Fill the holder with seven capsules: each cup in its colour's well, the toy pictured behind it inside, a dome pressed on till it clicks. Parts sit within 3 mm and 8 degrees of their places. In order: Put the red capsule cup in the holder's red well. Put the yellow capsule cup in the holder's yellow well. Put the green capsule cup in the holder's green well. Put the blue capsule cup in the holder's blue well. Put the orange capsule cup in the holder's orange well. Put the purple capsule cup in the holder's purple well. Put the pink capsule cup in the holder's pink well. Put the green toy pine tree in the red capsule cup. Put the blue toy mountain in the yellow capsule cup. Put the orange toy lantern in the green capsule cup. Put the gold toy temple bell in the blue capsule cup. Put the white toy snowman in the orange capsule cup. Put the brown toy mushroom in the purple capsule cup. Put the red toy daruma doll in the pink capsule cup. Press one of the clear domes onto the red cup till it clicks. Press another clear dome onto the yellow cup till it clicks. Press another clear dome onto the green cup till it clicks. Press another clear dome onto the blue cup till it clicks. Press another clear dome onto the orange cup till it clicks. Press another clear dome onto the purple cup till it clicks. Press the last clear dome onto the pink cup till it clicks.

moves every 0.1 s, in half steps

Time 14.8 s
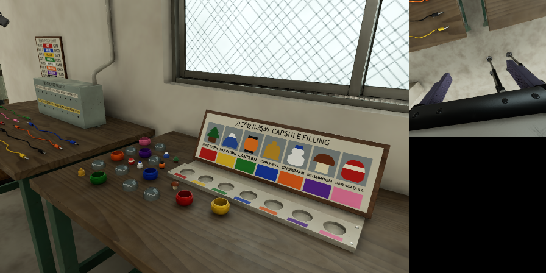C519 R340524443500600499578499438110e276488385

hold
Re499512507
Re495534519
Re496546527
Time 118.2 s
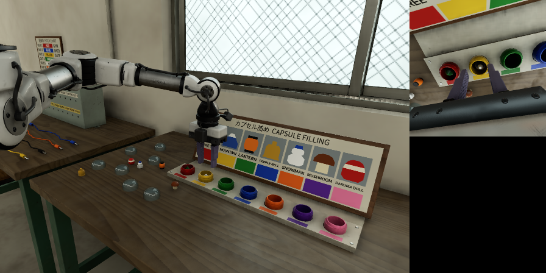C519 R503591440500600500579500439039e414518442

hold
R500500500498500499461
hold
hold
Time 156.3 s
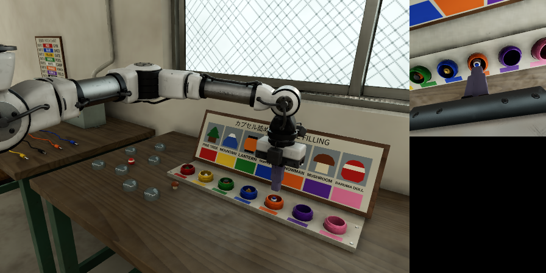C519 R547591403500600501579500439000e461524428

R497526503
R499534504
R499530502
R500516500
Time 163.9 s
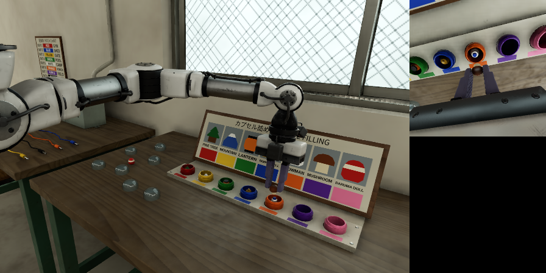C519 R547588399493599491579501439022e462524427

R593506460510500490500
R577510470510500490500
R556514479510500490500
R534516489509500492500
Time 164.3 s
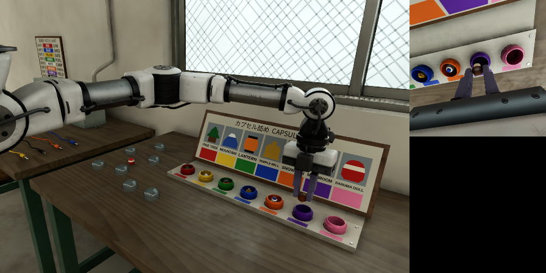C519 R562591393499600499579500439022e475525417

hold
R503502500
hold
hold
R497510500
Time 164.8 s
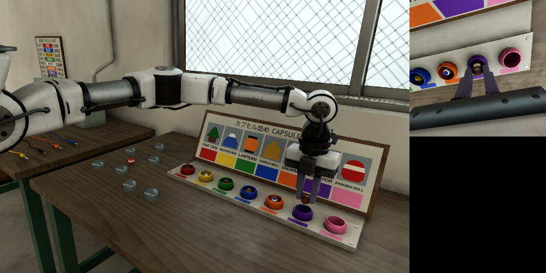C519 R563591392500600500579500439022e476525416

R497520500
R497526500
R500524500
R500518500
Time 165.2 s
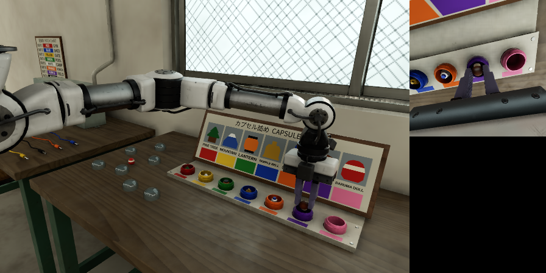C519 R562596392500600500579500439022e476528416

R500512500e501500498
hold
hold
hold
R500500500500500500516
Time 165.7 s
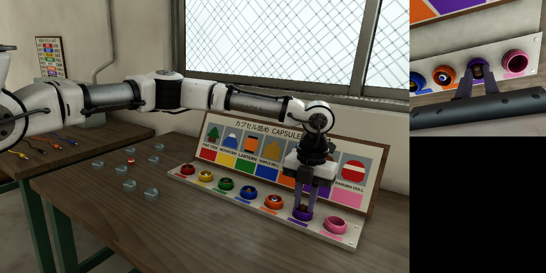C519 R562597392500600500579500439022e476528416

hold
hold
hold
hold
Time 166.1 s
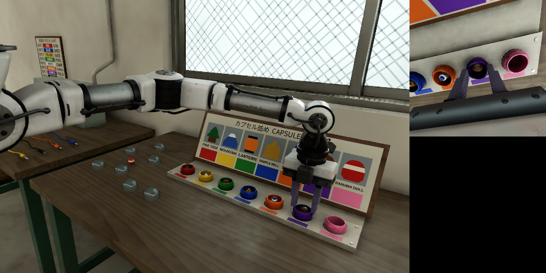C519 R562597392500600500579500439038e476528416

hold
R500498500
R500488500
R500478500
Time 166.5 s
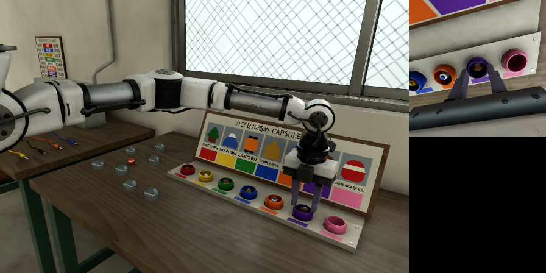C519 R562596392500600500579500439038e476527416

R500470500
R500472500
R500482500
hold
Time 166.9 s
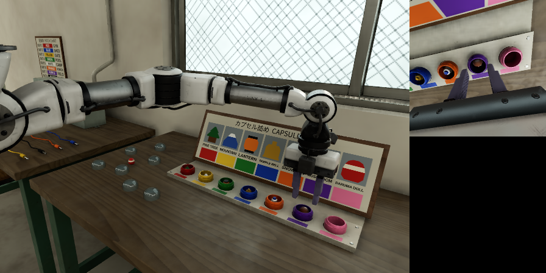C519 R562591392500600500579500439038e476525416

R500498500
hold
hold
hold
R500500500500500500462
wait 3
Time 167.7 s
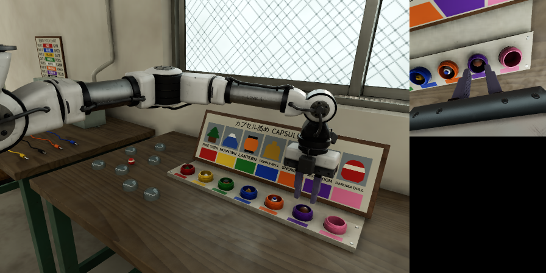C519 R562591392500600500579500439021e475525416

hold
hold
hold
hold
R502510501
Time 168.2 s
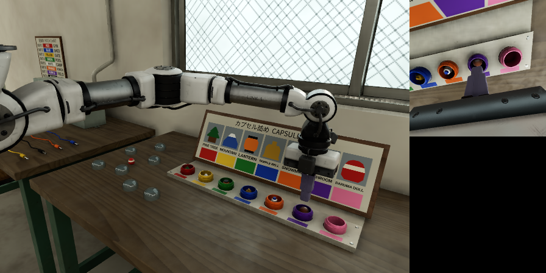C519 R562591392500600500579500439000e475525416

R503528503
R503536503
R503532503e503512497
R500520500e500506500
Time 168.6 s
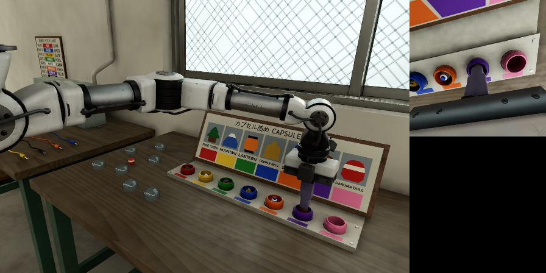C519 R563597393500600500579500439000e476528416

hold
R498504499
R495504496
R494504492
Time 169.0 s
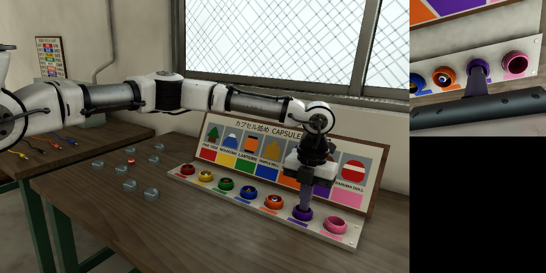C519 R562598393500600500579500439000e476528416

R492504491
hold
R497504497
R498498499
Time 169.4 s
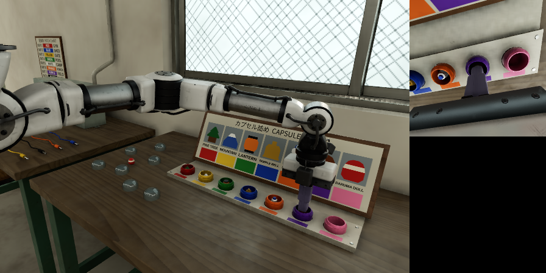C519 R561598392500600500579500439000e475528417

R500490500
R502476501
R505466504e503476497
R502458504
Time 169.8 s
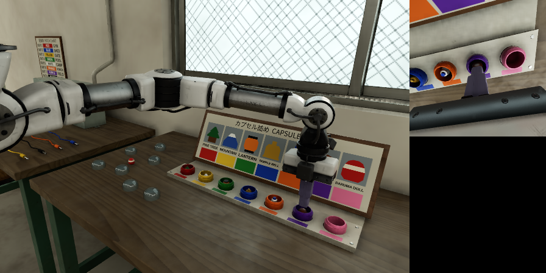C519 R562594392500600500579500439000e475526416

R502456501
R500462500
hold
hold
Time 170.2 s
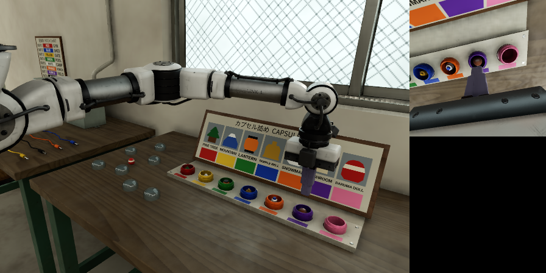C519 R562587392500600500579500439000e475522416

hold
R500500500
R496492502500500500537
R491480505
R472476516501500498500
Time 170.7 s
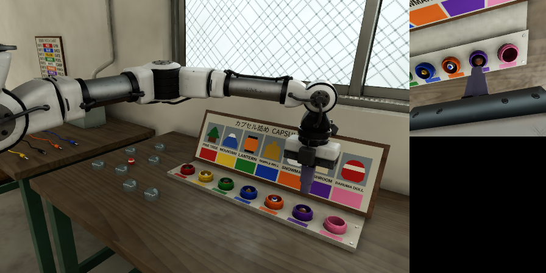C519 R561585392500600500579500439000e474522417

R448484532503500497500e448484545
R425494544505500497500e427480557
R410500553507500495500e410482563
R403500555507500495500e401488561
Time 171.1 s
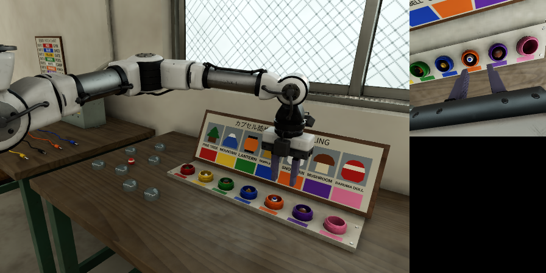C519 R547583401503600504579500439037e460518428

R402500557505500497500e399490554
R402500557505500497500e395486546
R401502558505500497500e390486539
R401502558507500498500e388488532
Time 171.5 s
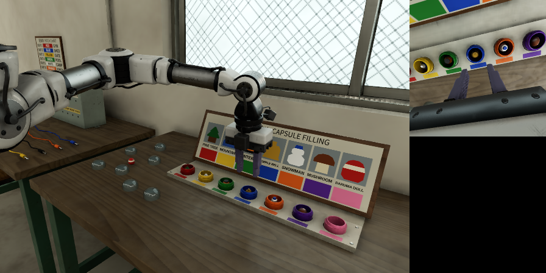C519 R527583412507599508579499439037e438515438

R402500557507500498500e393490523
R402500557505500497500e388490517
R403500558507500495500e383492510
R401500558507500495500e382496502
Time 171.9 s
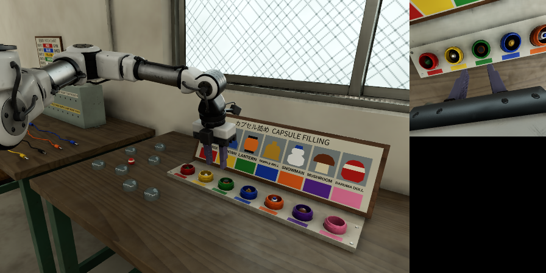C519 R507583424510599512579499439037e415513442

R402500557507500498500e383496495
R402500557505500497500e382498486
R402500557505500497500e384496477
R401500558507500495500e383500469
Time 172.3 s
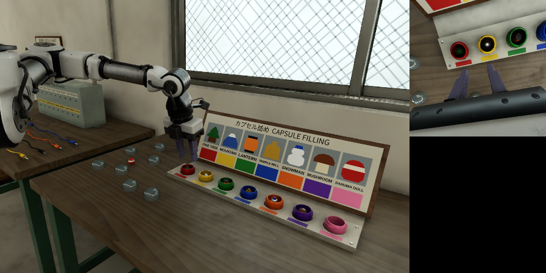C519 R486583435513598516579499439037e390513439

R401500558508500496500e387500461
R402500557508500496500e390502454
R402500557505500497500e395504448
R402500557505500497500e398506442
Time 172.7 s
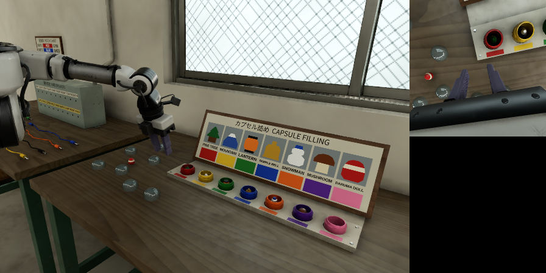C519 R466582447517596521579500439037e367514430

R401500558505500497500e410508439
R402502557507500495500e412510433
R402502557507498495500e421512433
R407510553507498495500e433520437
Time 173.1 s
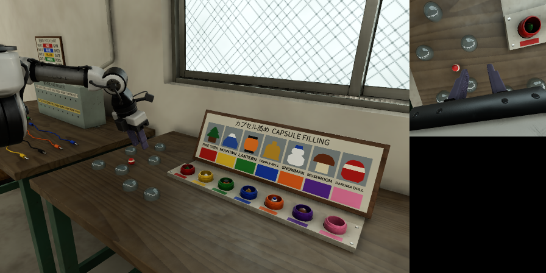C519 R446583459520595525579499439037e348516416

R418522546505500497500e448524447
R441534534505500497500e460530460
R467538522508500496500e475530474
R487532510e489520488
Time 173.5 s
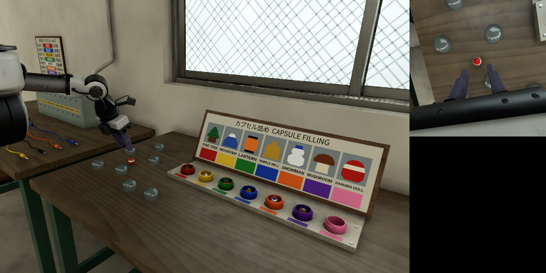C519 R433589466523593529579500439037e340521407

hold
R500504500
hold
hold
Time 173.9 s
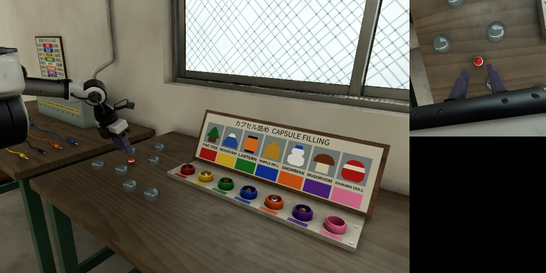C519 R432591466523592530579500439037e340523407

R506514505
R511530512
R514542514
R514542514501500498500
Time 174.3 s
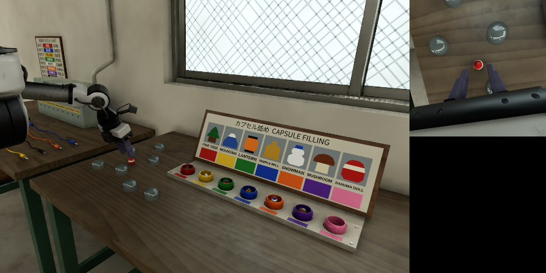C519 R434596468523592530579500439037e341526410

R511534512
R506522508
R502510504
hold
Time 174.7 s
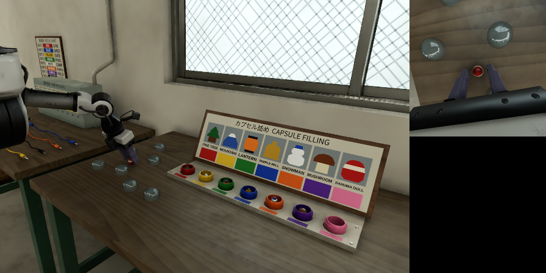C519 R436601470524592531579500439037e343530411

hold
R500500500500500500480
hold
hold
hold
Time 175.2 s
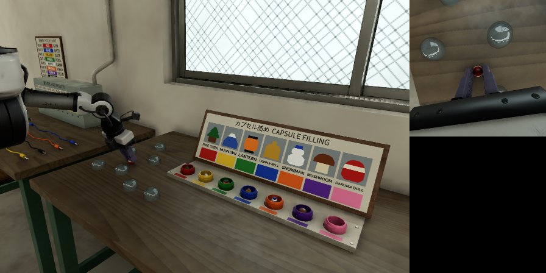C519 R436601470524592531579500439019e343530411

R500498500
R500482500
R503462497
R516446490497500503500e510460510
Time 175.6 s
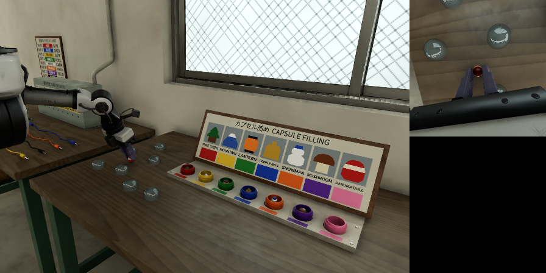C519 R436597470524592531579500439019e342528411

R533442478495500503500e525454523
R562454463495500503500e541460539
R583474449495500503500
R594488442495500503500
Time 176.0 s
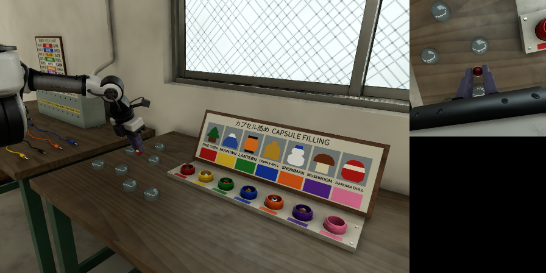C519 R447588463522594528579500439019e350520418

R595498441493500505500e574492561
R596500439493500505500e584494561
R596500439495500503500e592496558
R595500441495500503500e599496553
